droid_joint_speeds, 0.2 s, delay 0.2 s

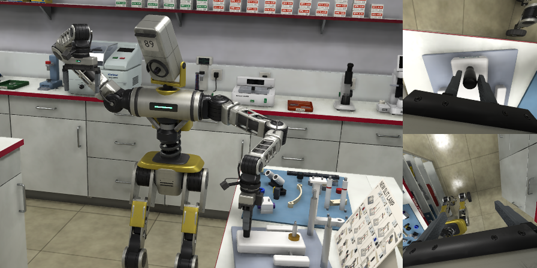R joints -5 132 43 104 -39 106 -140, 301 -269 483, 0 0 -100, 0 -100 0, 110. L joints 77 57 -84 74 -96 83 -80, 504 394 107, 0 0 -100, -99 13 0, 37. Torso joints 418. Base. Camera 2003 468 846, -95 -15 -28, -17 98 4

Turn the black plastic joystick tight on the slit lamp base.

[0.00, 0.00, 0.00, 0.00, 0.00, 0.00, 0.00, 0.00, -0.05, 0.00, 0.09, 0.02, -0.06, 0.03, 2.07, 0.66, 0.000, 0.000, 0.000, 0.00]
